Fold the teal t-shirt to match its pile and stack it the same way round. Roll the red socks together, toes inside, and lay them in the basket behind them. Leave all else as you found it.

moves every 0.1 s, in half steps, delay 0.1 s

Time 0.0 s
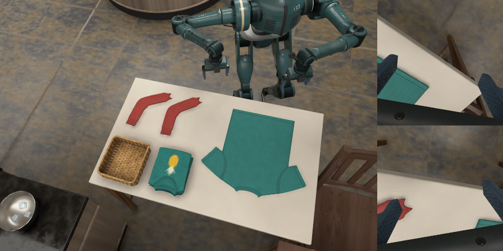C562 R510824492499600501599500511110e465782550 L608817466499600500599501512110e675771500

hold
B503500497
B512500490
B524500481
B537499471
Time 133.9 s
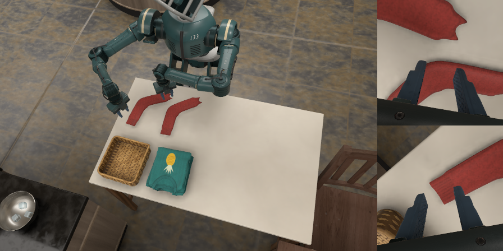C562 R385834446500600500560500580037e354793513 L443834472500600500595500530038e513776443

R514520490501470502500 L485528534500510500500
R516530489500474500500e507504489 L483528534500508500500
R517534489500476500500 L482528532500510500500
R516532489500478500500 L486526529500508500500
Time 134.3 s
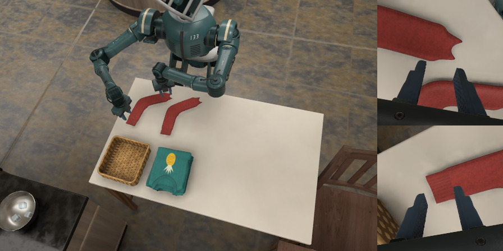C562 R388839443500600500543500590037e356795510 L440840479500600500597500523038e507779445

R511522495500486500500 L491516519500506500500
hold
hold
hold
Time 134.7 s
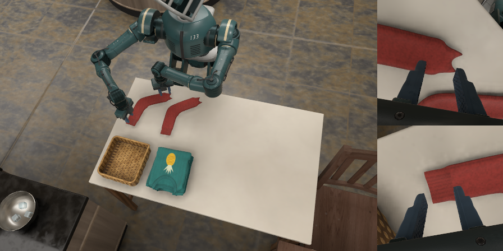C562 R390842443500600500537500593037e357796509 L439842481500600500598500520038e504780445

hold
hold
R499518498 L500518500
R499536498 L500534500
R500540500 L500538500
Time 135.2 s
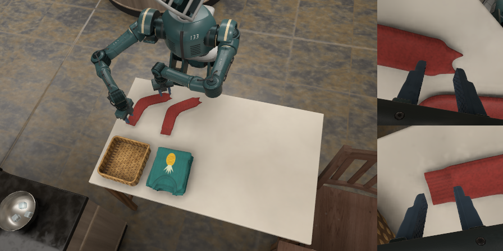C562 R390844443500600500537500593037e357796509 L439844481500600500598500520038e504781445

R500532500 L500530500
R500526500 L500526500
R500520500 L500520500
R500514500 L500512500
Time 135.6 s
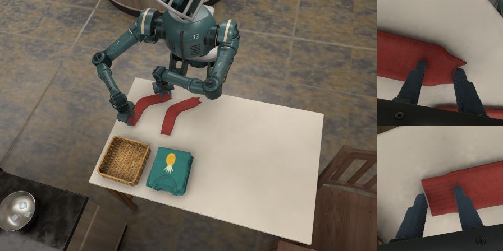C562 R390851443500600500537500593037e357799510 L439851481500600500598500521038e504784446

R500508500500500500497 L500508500
R500504500
hold
hold
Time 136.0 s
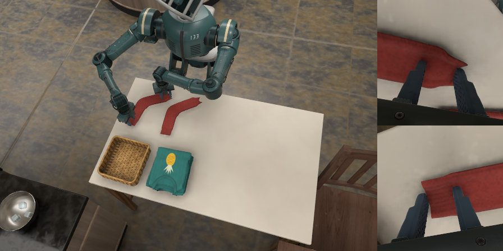C562 R390852443500600500537500593034e358800510 L438852481500600500598500521038e504785446

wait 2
R501502504499500498493 L498504499500500500493
R502502508 L493504498
R502502508500500500500 L491504498501500498493
R502502508500500500493 L491504498501500498493
R503504510 L491504498500500500493
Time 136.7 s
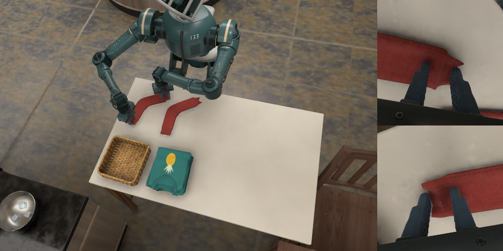C562 R390852444500600500537500593023e357800511 L437851481500600500598500520024e503785446

R502502508500500500493 L493504498500500500493
R502502506 L496504499500498500493
R501504502502500499495 L498504501500498500493
L500504500499500498495
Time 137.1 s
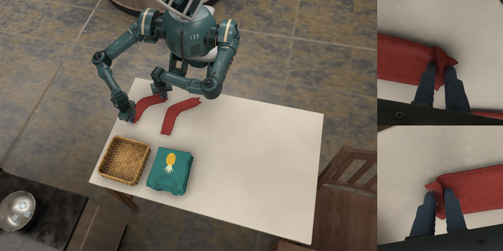C562 R391852445500600499537500593014e356800512 L436852480499600500598501521013e502785446

R500502500500500500497 L502504499501500498497
L502504499502500499497
R500504500500500500497
hold
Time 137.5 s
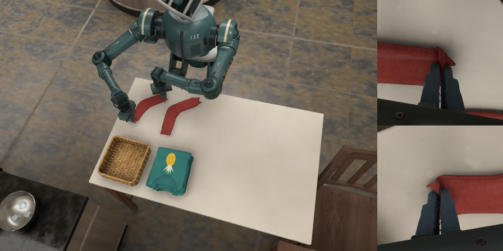C562 R391852445500600500537500593004e356800512 L435851480499600500598501521004e502785446

L502504499499500498497
R500500500500500500504 L502502499
R502488499 L504490499
R504474499 L506476498500500500504
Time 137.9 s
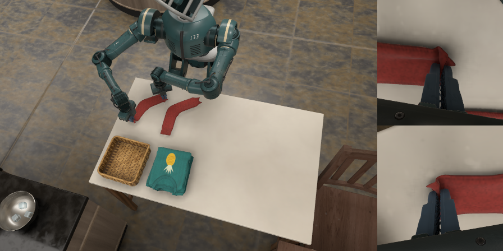C562 R391852445500600500537500593004e356800512 L436851480500600500598500521004e502785446

R508462498 L508464498500498500500
R513458496500498500500 L510458499
R519454492 L516454497
R526450490501498502500 L523450493500498500500
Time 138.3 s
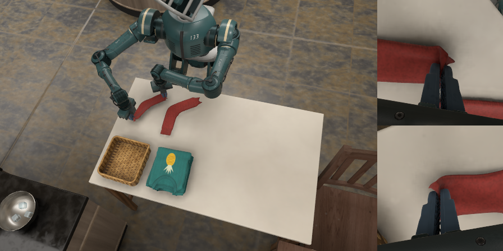C562 R392845445500600500537500593004e357798511 L437845480500600500598500522004e504782446

R534450488501496502500 L531452493
R544452485500496500500 L537452491500496500500
R551458483500496500500e526478461 L545458489500494500500
R557464481500496500500e531476457 L550464487502494499500
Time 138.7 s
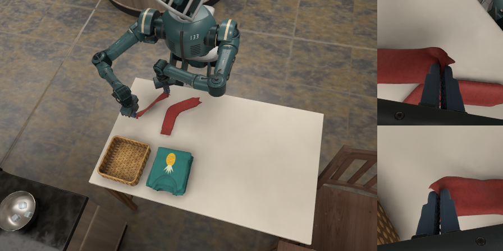C562 R399835442500600500535500594004e360794504 L443834479500600500597501523004e510776444

R560472478500494500500e532470459 L554472486501494498500
R563480479500494500500e536470458 L554480486499494498500
R561488480500494500500e537480462 L553488488500494500500
R559492480499494498500 L553494488
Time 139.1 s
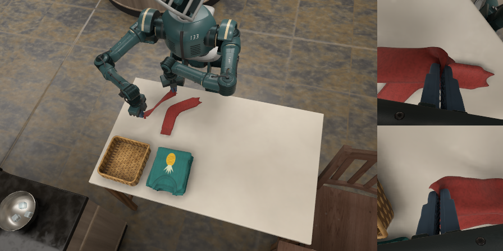C562 R414828437500600500531500595004e369788494 L456828475500600500596500528004e525773442

R553498480499496498500 L549496488500496500500
R547500482500496500500 L541500490499496498500
R538500487500496500500 L533500490499496498500
R528500490 L525500493
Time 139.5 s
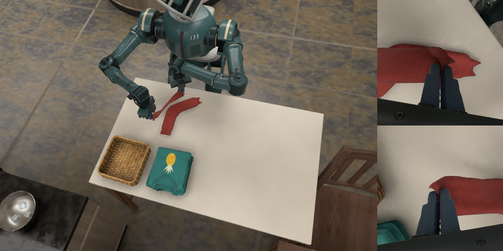C562 R425828433500600500527500596004e376787488 L465827473500600500595500531004e535773442

R515500494 L514500498500498500500
R506500498
hold
hold
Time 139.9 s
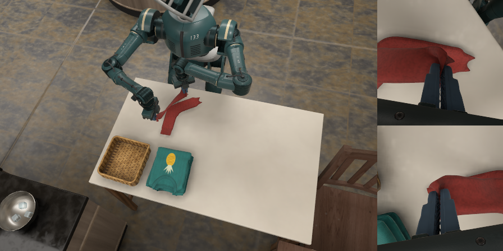C562 R427828432500600500527500596004e378787487 L468827472500600500595500532004e537773442

hold
L500502500
R500508500 L500508500
R500516500 L502516499
R508520498500498500500 L508520498
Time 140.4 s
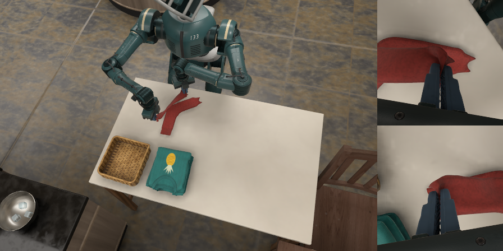C562 R427829432500600500527500596004e378788487 L468828472500600500595500532004e537773442

R515520494 L513520496500498500500
R522524491500498500500 L519524494
R526528490500498500500 L523528493500498500500
R526532490 L524532495500496500500e526512503
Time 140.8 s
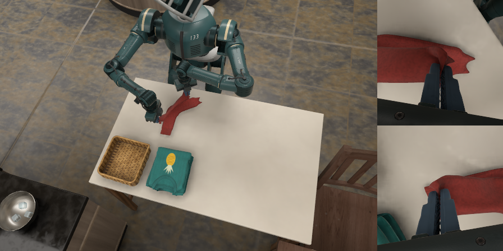C562 R431834431500600500526500597004e381790485 L472834471500600500594500533004e541777442

R527536492498496501500 L524534495e524514503
R525538493 L521536494500498500500e525516505
R522538491 L519538494
R517536493 L515536495
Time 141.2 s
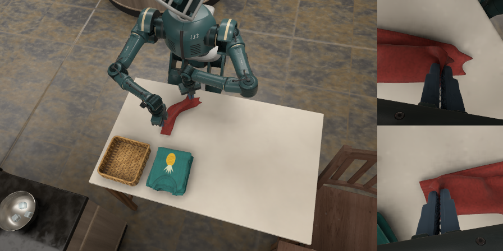C562 R436841429500600500524500597004e384793484 L476841470500600500594500534004e545779442

R511528495500498500500 L512530497500498500500
R508530498e510506497 L508530500
R506524498 L504524501
R504514499 L502514499
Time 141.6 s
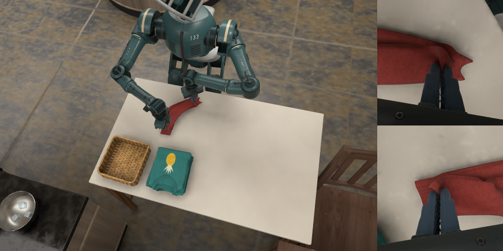C562 R439848428500600500523500597004e387796483 L478847470500600500594500535004e548783443

hold
hold
hold
R499498498500500500536 L502498499500500500526
R499498496 L504498501
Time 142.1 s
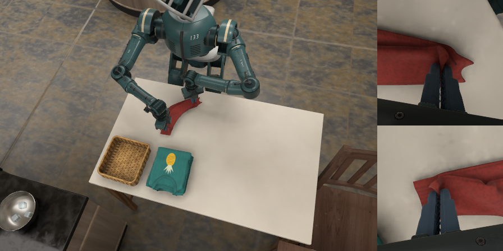C562 R439849428500600500523500597004e388797483 L478848470500600500594500535004e548784443

R497498490 L509498503
R495498485 L514498506
R496498478 L521498508
R495498476 L524500510
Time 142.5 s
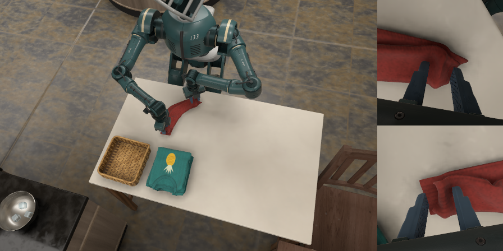C562 R438849425500600500523500597040e389796482 L481848471500600500594500535030e551784444

R495496475 L526498511
R495490475 L526494511
R496478480 L526480509
R497464490 L523466508
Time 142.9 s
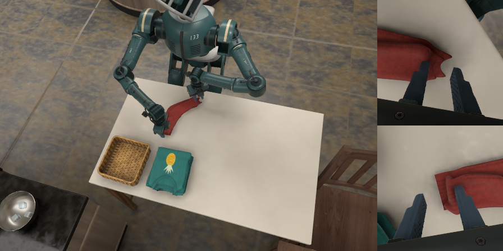C562 R437847420500600500523500597040e392795480 L486847473500600500594500535030e555783445

R500448506 L519448507
R504440520500502500500 L518438503
R509454531498510501500 L535446483
R513478538496518501500 L558460462502502499500
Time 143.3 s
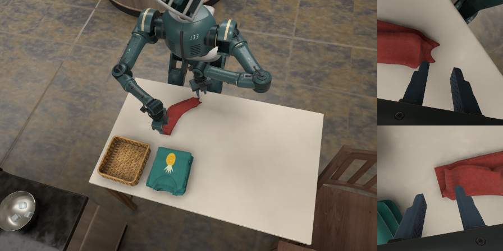C562 R438836422500600500524500597040e391790480 L491836473500600500594500535030e560778447

R516490541496524501500 L569468452502504499500
R516492541497524503500e485498506 L571468450
R514492542497524503500e487496506 L569468450499504498500
R514492542496524501500e487498506 L570468448
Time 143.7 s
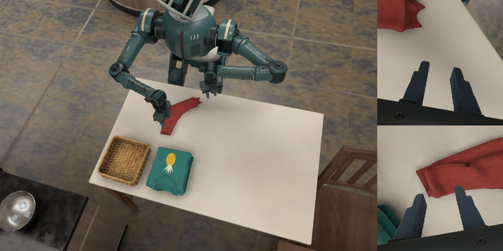C562 R441834431498600496540504592040e387790482 L505829463500600500594500533030e578776458

R514492542498524501500 L569470450499502498500
R514492540498524501500 L567470451500502500500
R516490541497524503500e494488502 L563478452
R518492540497524503500e498476499 L559488451
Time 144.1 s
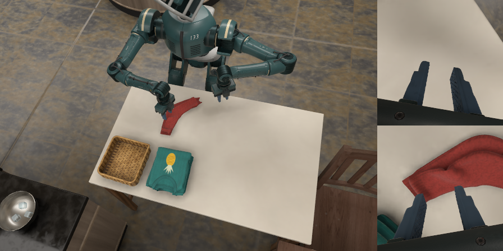C562 R444832440496600494556507583040e384790483 L519822453499600500595500531030e591776470

R527498542499526502500e503484497 L556492450
R537504541498526501500e512484492 L556492450
R544508543499526502500e521478487 L555494452
R546508543501526502500e527484486 L555494452
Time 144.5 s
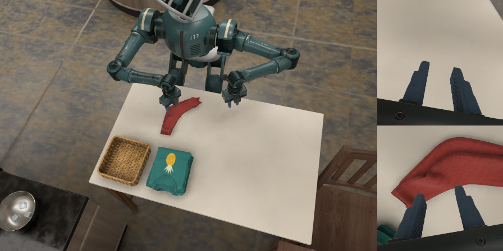C562 R451831448493599492570510571040e385786482 L531820442499600500595500531030e596777477

R546506543501526502500 L554492451
R544508543499526502500 L554492451
R544508543499526502500e535484485 L554492451
R544508543498526501500e537474485 L555492452
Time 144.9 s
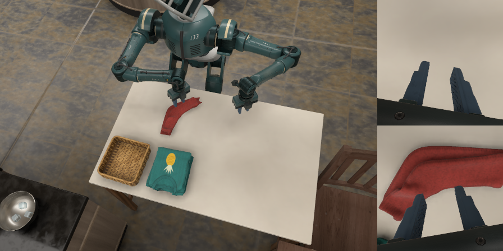C562 R461833459489599494583513554040e394783478 L544818430499600500595500531030e598778481

R544506543498526501500 L555492452
R541506540499526502500 L551492454
R526504526501516502500 L531496470
hold
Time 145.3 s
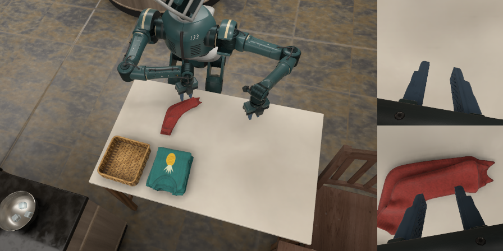C562 R470834466487599494591515539040e402782476 L554817421499600500595500531030e598778480

L500500500
hold
R504502501
R523516506501500496500
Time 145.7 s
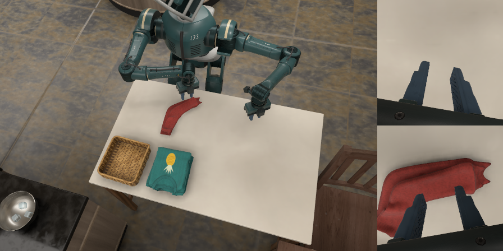C562 R470834467487599495591514539040e402782476 L554817421500600500595500531030e598778480

R543528512502498493500
R553534516502498493500
R552536514502498493500
R532538509
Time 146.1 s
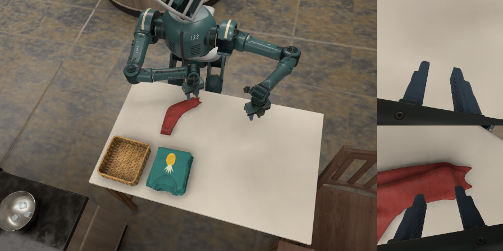C562 R480841469492600496591509540040e409787475 L554817421500600500595500531030e598778480

R514540504
R502538501
R502532501
R502526501
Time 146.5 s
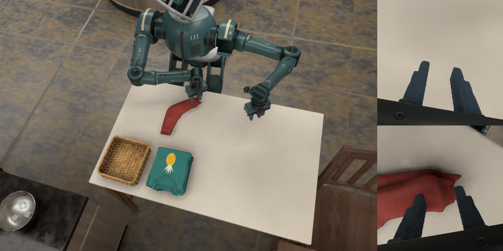C562 R482848470492600496591509540040e411790475 L554817421500600500595500531030e598778480

R500520500
R500514500
hold
R500506500
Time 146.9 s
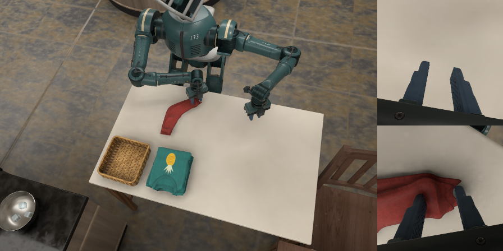C562 R482852470493600496591508541039e411793475 L554817421500600500595500531030e598778480

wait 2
R497506497500500500493
R493504496
R490504495500500500493
R488504495
